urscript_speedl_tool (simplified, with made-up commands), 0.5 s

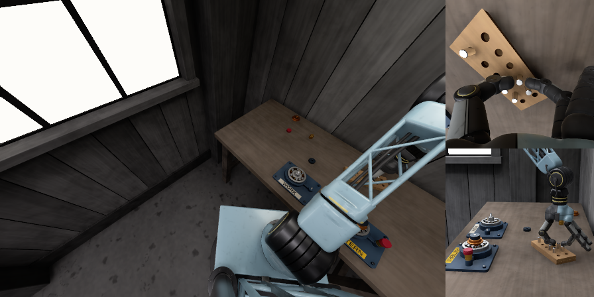R 863 791 380, 0 100 0, 86 0 50, 19, tips 0 -22 158, 30 123 159, 0 20 160, -30 121 160. Base. Camera 1689, 0 81 58, 100 0 0

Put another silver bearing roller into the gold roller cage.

speedl(in_tool([-0.001, 0.000, 0.002, 0.00, 0.00, 0.00]), a=5)
rq_move(243)
set_thumb([0.000, 0.010, 0.001])
set_index([0.000, 0.000, 0.000])
set_middle([0.000, -0.013, 0.000])
set_ring([0.000, -0.003, 0.003])
set_base([0.000, 0.000, 0.000])
